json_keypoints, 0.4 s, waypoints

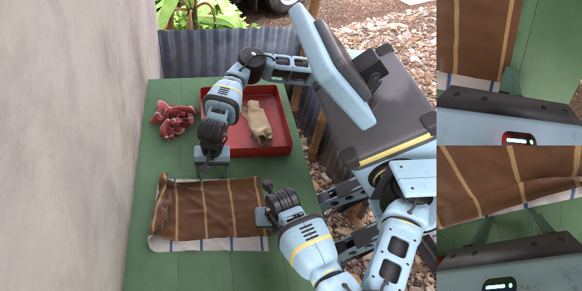R 558 -16 22, 0 -2 -100, 100 -6 0, 78. L 392 190 16, 0 -26 -96, -100 1 0, 0. Base. Camera 583 736 974, -4 -68 -73, -100 6 0
{"right": {"points": [557.9, -12.9, 142.1, 509.2, -12.7, 21.9, 607.4, -18.3, 22.4]}, "left": {"points": [392.4, 221.4, 131.7, 382.4, 189.7, 16.0, 402.4, 189.5, 16.1]}, "base": [0.0, 0.0, 0.000]}

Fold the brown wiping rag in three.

{"right": {"points": [558.6, -9.2, 131.4, 510.2, -8.9, 11.0, 608.4, -14.5, 11.8]}, "left": {"points": [392.3, 221.4, 130.8, 382.1, 189.9, 15.1, 402.0, 189.7, 15.1]}, "base": [-0.1, 0.0, 0.000]}
